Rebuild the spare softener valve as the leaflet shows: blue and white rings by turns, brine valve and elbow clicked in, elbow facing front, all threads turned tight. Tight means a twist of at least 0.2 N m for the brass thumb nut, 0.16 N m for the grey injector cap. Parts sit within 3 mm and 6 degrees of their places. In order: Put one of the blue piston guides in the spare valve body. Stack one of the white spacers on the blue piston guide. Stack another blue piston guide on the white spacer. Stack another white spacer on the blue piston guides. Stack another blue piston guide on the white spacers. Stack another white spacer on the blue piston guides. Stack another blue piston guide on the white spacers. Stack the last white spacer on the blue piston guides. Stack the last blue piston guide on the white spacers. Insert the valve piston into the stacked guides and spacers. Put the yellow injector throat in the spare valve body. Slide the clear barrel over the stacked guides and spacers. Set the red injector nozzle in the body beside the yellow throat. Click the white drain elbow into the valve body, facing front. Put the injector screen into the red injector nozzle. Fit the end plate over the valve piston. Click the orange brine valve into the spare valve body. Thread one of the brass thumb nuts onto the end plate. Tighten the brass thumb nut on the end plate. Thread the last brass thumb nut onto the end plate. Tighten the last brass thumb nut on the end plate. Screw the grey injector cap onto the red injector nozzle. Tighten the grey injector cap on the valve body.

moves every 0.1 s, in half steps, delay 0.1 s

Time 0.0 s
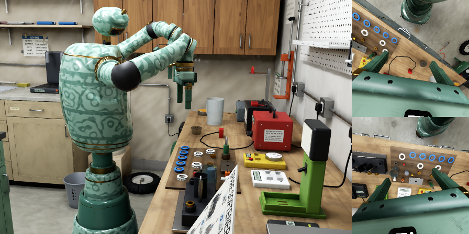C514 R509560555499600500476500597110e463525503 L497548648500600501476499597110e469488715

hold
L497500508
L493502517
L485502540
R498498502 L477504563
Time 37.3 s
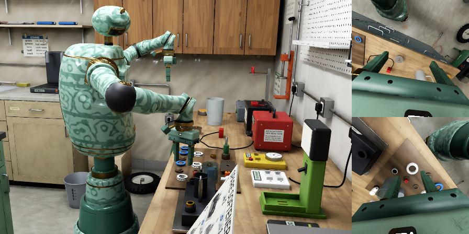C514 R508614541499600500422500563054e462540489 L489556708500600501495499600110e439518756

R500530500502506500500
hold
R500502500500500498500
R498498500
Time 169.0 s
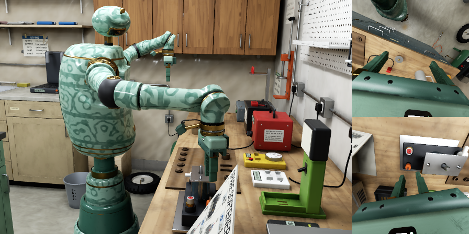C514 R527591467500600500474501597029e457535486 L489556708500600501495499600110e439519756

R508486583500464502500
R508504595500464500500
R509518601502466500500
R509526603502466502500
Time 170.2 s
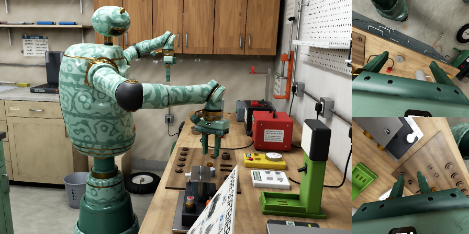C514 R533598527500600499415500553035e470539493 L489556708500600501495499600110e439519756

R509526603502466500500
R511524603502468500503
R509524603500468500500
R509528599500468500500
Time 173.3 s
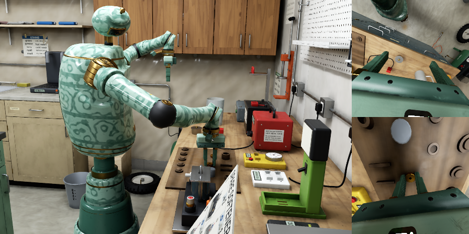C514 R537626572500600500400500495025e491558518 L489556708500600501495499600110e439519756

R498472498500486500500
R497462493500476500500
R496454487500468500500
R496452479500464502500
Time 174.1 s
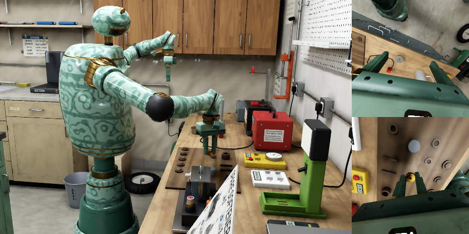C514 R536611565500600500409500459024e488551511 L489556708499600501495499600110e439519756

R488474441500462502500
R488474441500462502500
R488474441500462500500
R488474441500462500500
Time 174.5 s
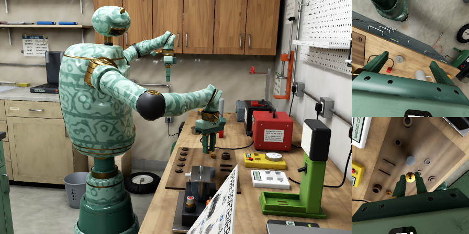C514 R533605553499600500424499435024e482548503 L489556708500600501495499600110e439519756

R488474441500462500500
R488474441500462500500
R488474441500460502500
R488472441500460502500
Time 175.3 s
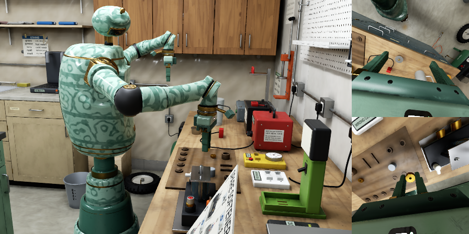C514 R529594528499600500472500404024e467542491 L489556708500600501495499600110e439519756

R488474441500462500500
R488474441500462500500
R488472441500462500500
R488472441500460500500
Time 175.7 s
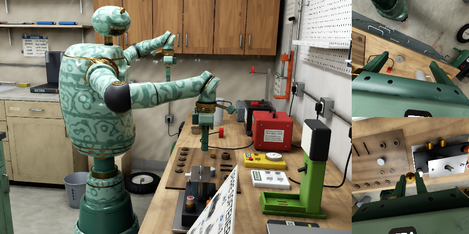C514 R526589516500600500500500400024e460539488 L489556708500600501495499600110e439519756

R488474443500460500500
R489484447500462502500
R491494456498464500500
R495508471498468500500
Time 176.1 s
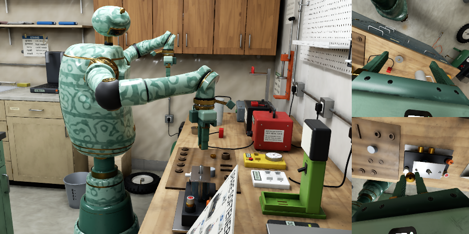C514 R524584504499600500528501404024e455536485 L489556708500600501495499600110e439519756

R496518485500474500500
R499518494500484500500
R498514498
R498506500500498500500
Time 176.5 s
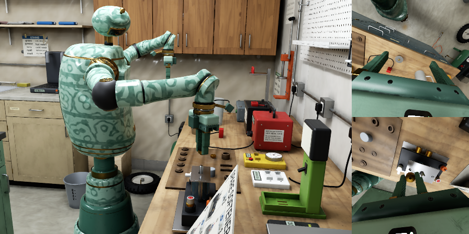C514 R523587500499600500546500411024e453537485 L489556708500600501495499600110e439519756

hold
hold
hold
R500512502
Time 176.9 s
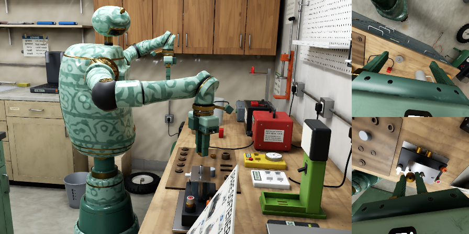C514 R523587500499600500547500412024e453537485 L489556708500600501495499600110e439519756

R500526502
R500534502
R500534500498500498500
R500526500
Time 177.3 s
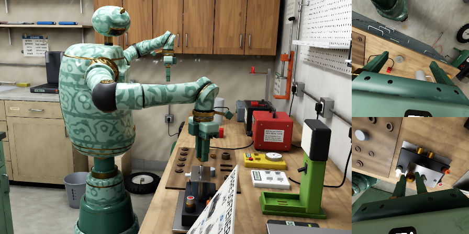C514 R523593500499600500547500412024e453538485 L489556708500600501495499600110e439519756

R498516500
R498510500
R500512500
hold
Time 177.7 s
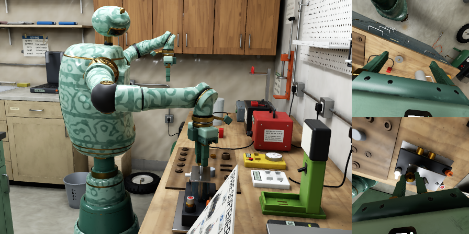C514 R523597500500600499547499412025e452538485 L489556708500600501495499600110e439519756

hold
hold
R500504500500544500500
R500504500500588500500
R500504500500606500500
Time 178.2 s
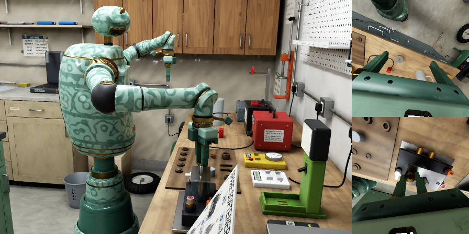C514 R523597500500600499536499407024e452539485 L489556708500600501495499600110e439519756

R500504500502608500500
R502504500500608498500
R502504500500608498500
R502504500500608500500
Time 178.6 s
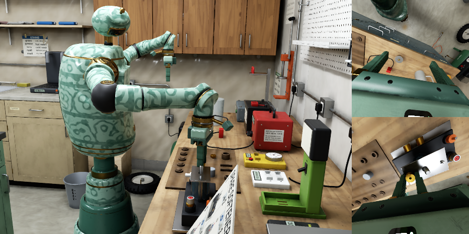C514 R523597500500600499460499408024e452538485 L489556708500600501495499600110e439519756

R500504500502608500500
R502504502502608498500
R502504502500608500500e502494500
R502504502500608500500
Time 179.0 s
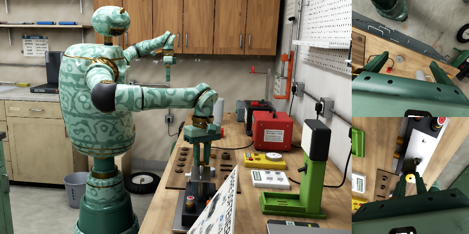C514 R523597500500600499407500463024e452538485 L489556708500600501495499600110e439519756

R502504502500608498500
R502504500502608498500
R502504500502608498500
R502504500500610500500
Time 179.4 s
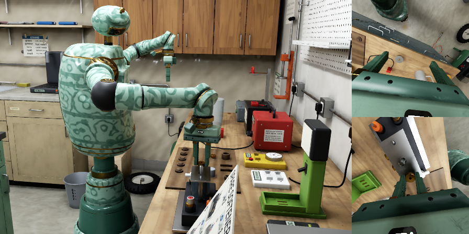C514 R523597500500600499408500539024e452537485 L489556708500600501495499600110e439518756

R502504500500610500500
R502504500500608498500
R502504500500608498500
R502504500502608498500
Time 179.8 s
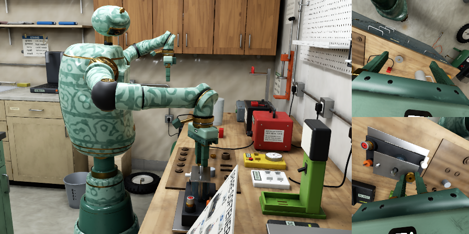C514 R523597500500600499463501593024e453537485 L489556708500600501495499600110e439518756

R502502500502608498500
R502502500500608500500
R502502500500608500500
R502502502500608498500
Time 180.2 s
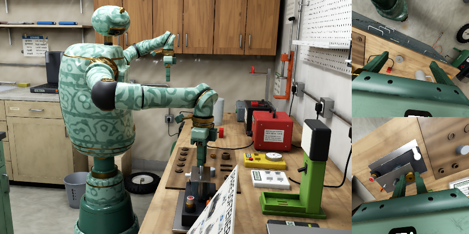C514 R523597500499600499539501592024e453537485 L489556708500600501495499600110e438518756

R502502502500608498500
R502502502502608498500
R502502502502608498500
R502502502500608498500
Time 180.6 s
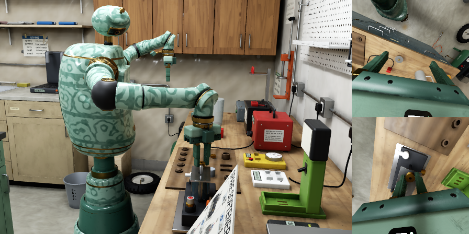C514 R523597500499600499593501537024e453536485 L489556708500600501495499600110e439518756

R502502502500602498500e500490498
R502502502502566498500
R502502500
hold
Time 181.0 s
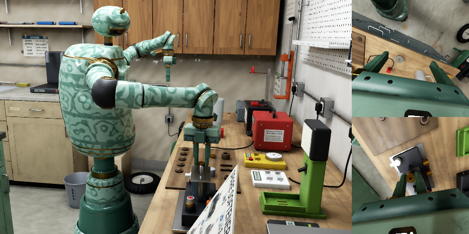C514 R523597500500600499596500472023e453535485 L489556708500600501495499600110e439519756

hold
R502502500500500500510
hold
hold
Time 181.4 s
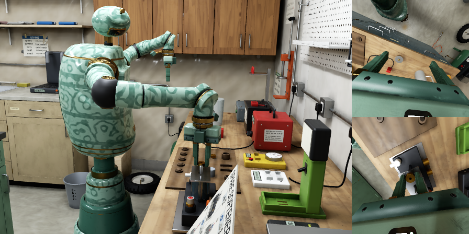C514 R523597500500600499596500471033e453535485 L489556708500600501495499600110e439519756

hold
R498498502500478500500
R498498500500436500500
R500500500500404500500
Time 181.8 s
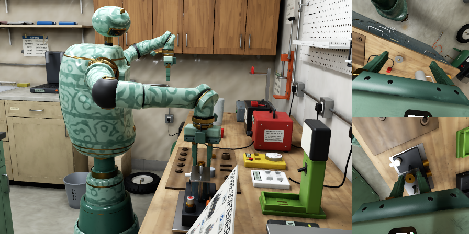C514 R523597500500600499598500482033e453535485 L489556708500600501495499600110e439519756

R500500500500394500500
R500498500500394500500
R498498500500394502500
R498500500500392502500
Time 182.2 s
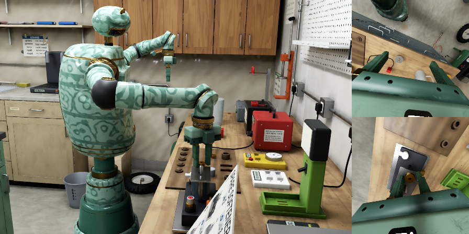C514 R523597500500600500583500556033e453536485 L489556708500600501495499600110e439519756

R500500500500392500500
R500500500500394500500
R500498500498394500500
R498500500498392500500
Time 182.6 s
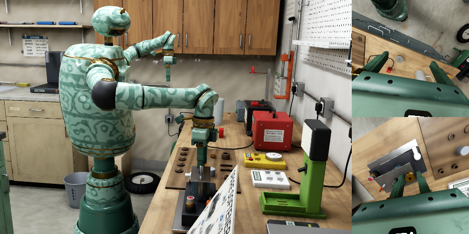C514 R523597500500600500519500598033e453536485 L489556708500600501495499600110e439519756

R498500500500392500500
R500500500500394502500
R500500500500394502500
R500498502500394500500
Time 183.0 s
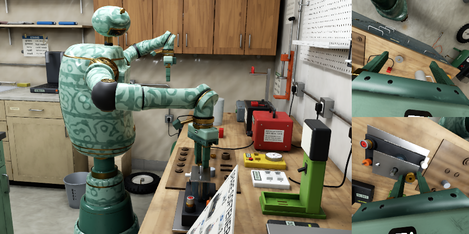C514 R523597500499600500444500583033e453537485 L489556708500600501495499600110e439519756

R498498500500392500500
R500498500498392500500
R500500500498394500500
R500500500500394500500
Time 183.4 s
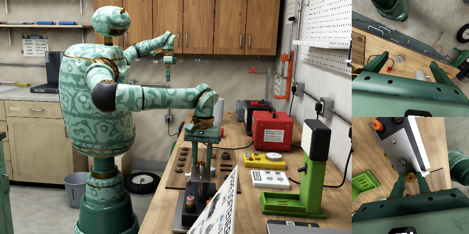C514 R523597500500600499402500519033e453538485 L489556708500600501495499600110e439519756

R498500500500394500500e502496500
R498500500500394500500
R500498500500392500500
R500500500500392500500
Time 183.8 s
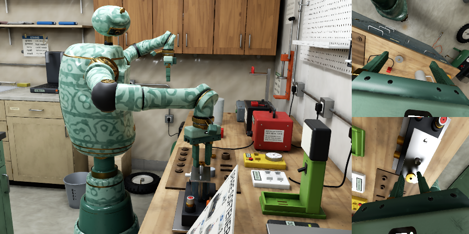C514 R523597500500600500417500444033e453537485 L489556708500600501495499600110e439518756

R500500500500394500500
R498500500498394500500
R498498500498394500500
R500498500500394500500
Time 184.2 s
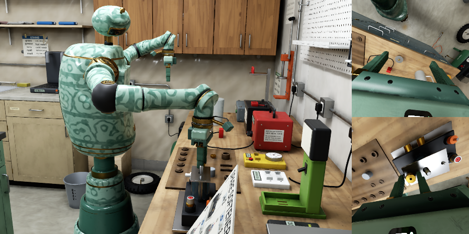C514 R523598500500600499481499402033e453538485 L489556708500600501495499600110e439518756

R500500500500392500500
R500500500500416500500
R500498500500458500500
hold
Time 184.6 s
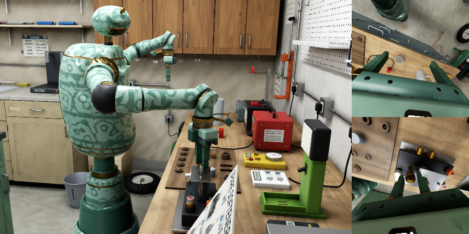C514 R523597500500600500545500411033e452539485 L489556708500600501495499600110e439518756

R498500500
R498500500500502500484
hold
R500498500500500500500
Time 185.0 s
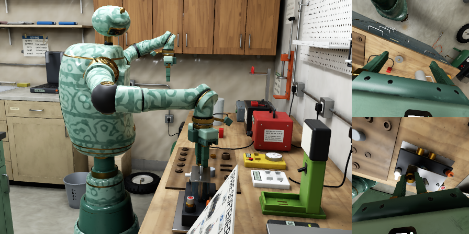C514 R523597500500600500546500411023e452539485 L489556708500600501495499600110e439518756

hold
R500500500500524500500
R500500500500566500490
R500498500500596500500
R500498500500604500500
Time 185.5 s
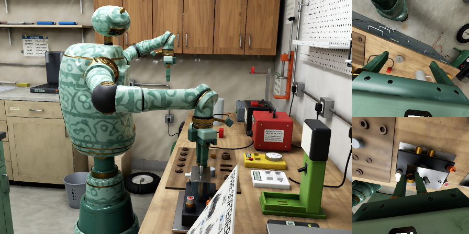C514 R523597500500600500526500404023e452539485 L489556708500600501495499600110e439518756

R500498500500606500500
R500498502500608498500
R500498502500608498500e498488498
R500498502500606500500
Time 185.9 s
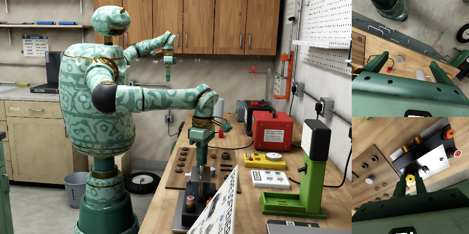C514 R523597500500600499451499413023e452539485 L489556708500600501495499600110e439518756

R500498502500606500500
R500498502500606498500
R500498502500608498500
R502498502500608498500
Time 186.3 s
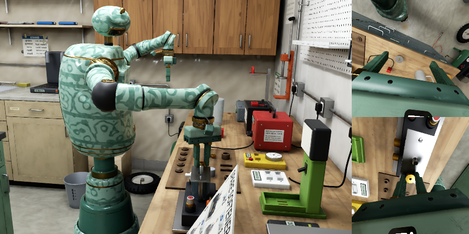C514 R523598500499600499404499473023e453537485 L489556708500600501495499600110e439519756

R502498502500606498500
R502498502500606498500
R502498502500608498500
R502498502500608498500
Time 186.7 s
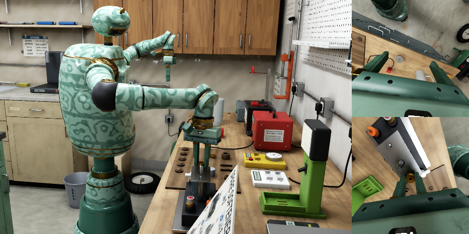C514 R523598500499600499413499549023e453537485 L489556708500600501495499600110e439519756

R502498502500606498500
R502498502500606498500
R504498503500606498500
R504498501498608498500
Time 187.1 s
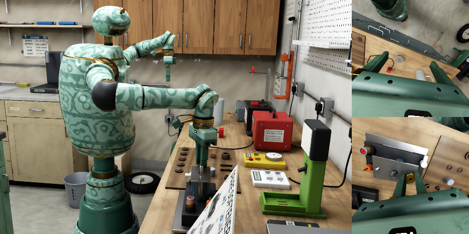C514 R523598500499600500473500596023e453537485 L489556708500600501495499600110e439519756

R504498501498608498500
R504498501498606498500
R504498501498606498500
R502498500498608498500
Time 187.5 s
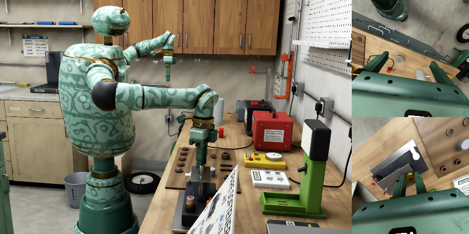C514 R523598500499600500549501587023e453537485 L489556708500600501495499600110e439519756

R502498500498608498500
R502498500498608498500
R502498500498606498500
R502498500500606498500
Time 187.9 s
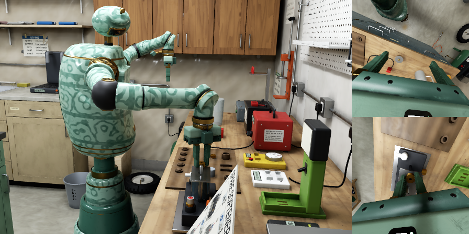C514 R523598500499600500596501527023e453536485 L489556708500600501495499600110e439519756

R502498500500584498500
R502498500500542498500
hold
hold
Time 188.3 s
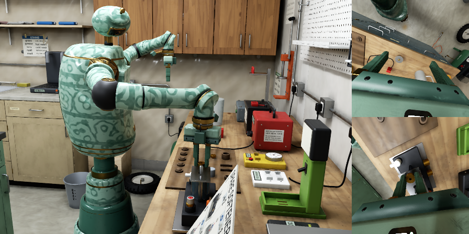C514 R523598500499600500596501471023e453536485 L489556708500600501495499600110e439519756

R500498500500500498510
hold
hold
R500498500
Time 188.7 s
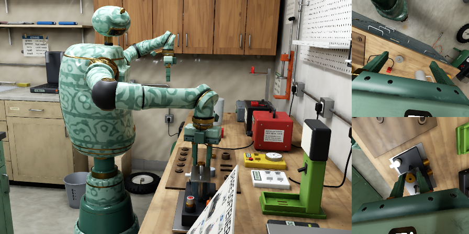C514 R523598500500600500595500470033e453536485 L489556708500600501495499600110e439519756

R500498500500492500500
R500500500498456500500e504496501
R498500500498418500500
R498498500500398500500
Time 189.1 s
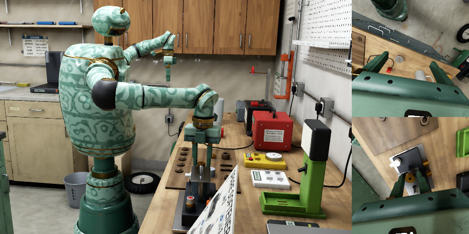C514 R523598500500600500599500483033e453536485 L489556708500600501495499600110e439519756

R498500500500392502500
R500500500500392502500
R500500500500394500500
R500500500500394500500
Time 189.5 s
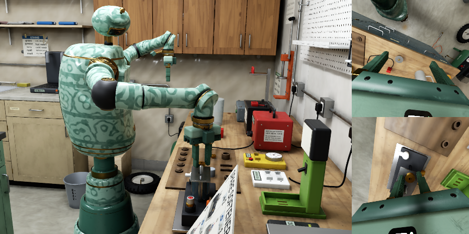C514 R523597500500600500583501556033e453536485 L489556708500600501495499600110e439518756

R500498500500392500500
R500500500500392500500
R500500500500394500500
R498500500498394500500
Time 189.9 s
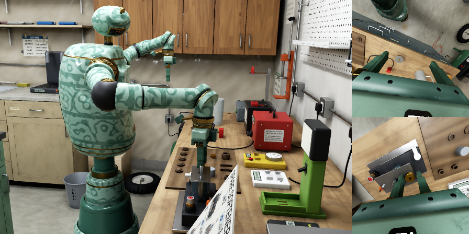C514 R523597500500600500519500598033e453537485 L489556708500600501495499600110e439518756

R498498500498394500500
R500498500498394500500e504498501
R500500500500392502500
R500500500500392502500
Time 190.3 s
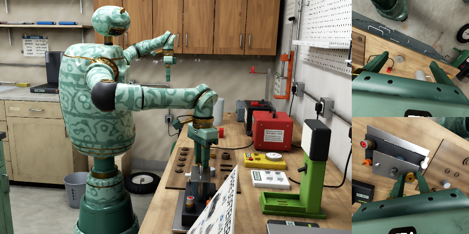C514 R523597500500600500444500583033e452537485 L489556708500600501495499600110e439518756

R498500500500394500500
R498498500500394500500
R498498500500394500500
R500498500498392500500
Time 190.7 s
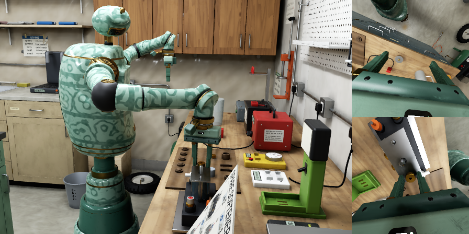C514 R523597500499600500402500519033e453537485 L489556708500600501495499600110e439518756

R500500500498392500500
R500500500500394500500
R500500500500394500500
R500498500500394500500e502496500
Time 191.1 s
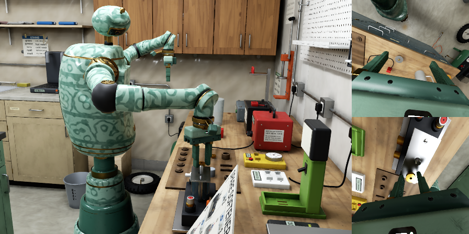C514 R523597500500600500417499444033e453538485 L489556708500600501495499600110e439518756

R500498500500394500500
R498498500500394500500
R498502500500392500500
R500500500500392500500
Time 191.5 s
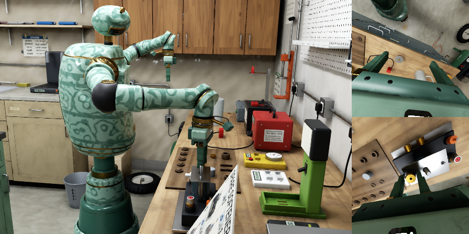C514 R523597500500600500481500402033e453538485 L489556708500600501495499600110e438518756

R500500500500400500500
R500498500500438500500
R498498500500476500500
hold
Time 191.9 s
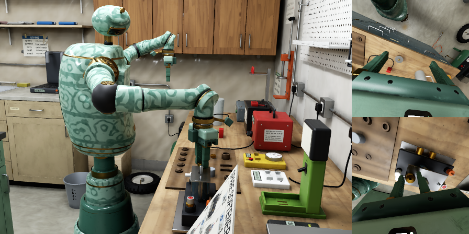C514 R523597500500600500545500411033e453539485 L489556708500600501495499600110e438518756

R500500500500500500484
R500500500
hold
hold
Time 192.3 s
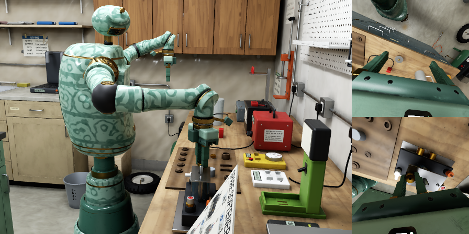C514 R523597500500600500547500412023e453539485 L489556708500600501495499600110e438518756

R500500500500508500500
R500500500500544500500
R500500500500584500490
R500500500500604500500
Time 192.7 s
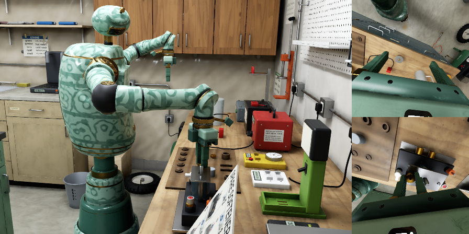C514 R523597500500600500535500406023e453539485 L489556708500600501495499600110e438518756

R500500500500606500500
R500500502500606500500
R500498502500606500500
R500498502500606498500
